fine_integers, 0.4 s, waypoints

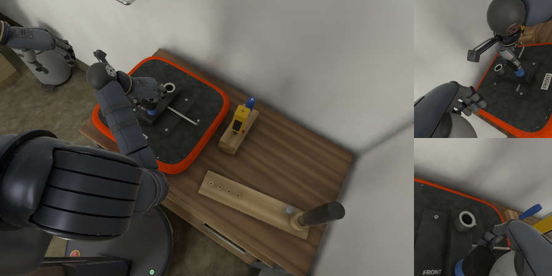R 464 -119 175, 0 0 -100, 63 -78 0, 53, tips 13 12 124, 24 81 126, 6 81 126, -9 40 57, -22 40 53. L 441 132 299, 6 -9 -99, -54 84 -10, 61, tips 15 -9 125, 21 -85 126, 4 -85 125, -12 -86 122, -27 -88 109. Base. Camera 22 -361 902, 43 3 -90, 19 -98 6
46426,-11875,17483,29605,10513,15,5319,1321,1245,12442,2363,8074,12572,625,8053,12554,-900,4039,5724,-2165,3970,5273,44119,13186,29937,-8750,29801,-1543,6116,1462,-891,12467,2095,-8495,12570,411,-8518,12531,-1239,-8597,12163,-2720,-8775,10938,0,0,0

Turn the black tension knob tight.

46447,-11963,17537,27044,16016,18,5559,1444,1161,12438,2364,8225,12570,623,8187,12551,-1000,4039,6024,-2065,3969,5473,44071,13140,29967,-8750,29798,-1542,6118,1471,-858,12467,2093,-8574,12573,409,-8511,12535,-1243,-8577,12162,-2716,-8758,10943,1,-3,-5
